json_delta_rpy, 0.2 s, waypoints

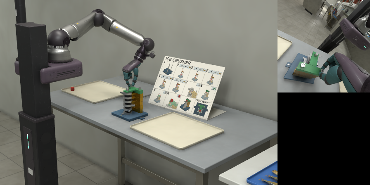R 375 -211 161, 0 -1 -100, -96 27 0, 1, tips 17 36 124, 16 58 125, 7 45 63, -10 43 56, -22 41 51. Base. Camera -1142 -1862 813, 66 69 -30, 72 -69 0

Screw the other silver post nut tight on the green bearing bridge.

{"arm": {"position": {"x": -0.2, "y": 0.1, "z": 0.5}, "rotation": {"roll": 0.4, "pitch": -0.2, "yaw": -32.5}, "grip": 0.00, "thumb": {"thumb_x": 2.0, "thumb_y": 19.0, "thumb_z": -7.0}, "index": {"index_x": 3.0, "index_y": -18.0, "index_z": -7.0}, "middle": {"middle_x": -0.1, "middle_y": -0.2, "middle_z": 0.6}, "ring": {"ring_x": -0.2, "ring_y": 0.0, "ring_z": 0.1}, "little": {"little_x": 0.5, "little_y": 0.0, "little_z": 0.1}}, "base": {"forward": 0.1, "left": 0.0, "turn_left": 0.0}}
